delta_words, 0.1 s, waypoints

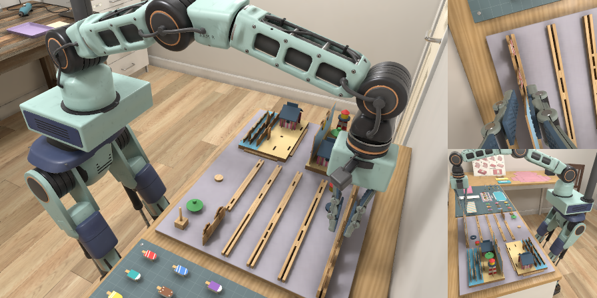R 229 513 451, 0 100 0, -90 0 45, 16. Base. Camera 662, 0 60 80, 100 -1 0

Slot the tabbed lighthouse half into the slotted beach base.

R down 44 near 6 tipaway 0 B500501500
